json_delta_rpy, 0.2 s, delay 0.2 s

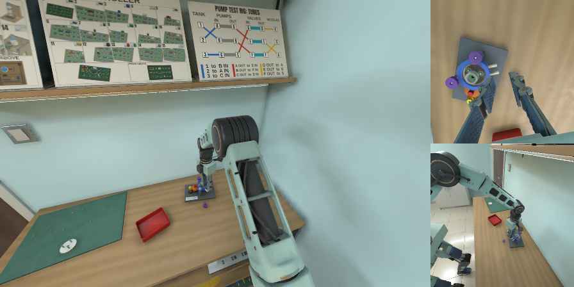R 590 144 903, 0 0 -100, -80 -60 0, 31. Base. Camera 10 130 1536, 85 -5 -52, -6 -100 0

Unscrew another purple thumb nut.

{"arm": {"position": {"x": 15.0, "y": -3.4, "z": 6.2}, "rotation": {"roll": -0.4, "pitch": 0.0, "yaw": -20.8}}}
